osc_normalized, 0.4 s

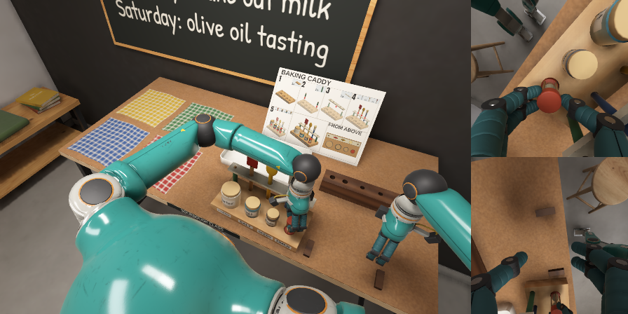R 390 -349 168, -1 0 -100, -100 7 1, 60, tips 0 -39 145, 12 38 146, -12 38 146. L 396 -121 90, -1 0 -100, 78 62 -1, 25, tips 0 23 145, 12 -18 146, -12 -20 146. Base. Camera -83 -200 828, 61 35 -71, 50 -86 0

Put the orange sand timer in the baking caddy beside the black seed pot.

[0.000, 0.000, 0.000, 0.000, 0.000, 0.000, 0.04, 0.000, 0.000, 0.000, 0.000, 0.000, 0.000, 0.000, 0.000, 0.000, 0.004, -0.002, 0.003, 0.000, 0.000, 0.000, 0.90, 0.000, 0.018, 0.012, 0.000, -0.011, 0.005, 0.000, -0.017, 0.010, 0.000, 0.000, 0.000]
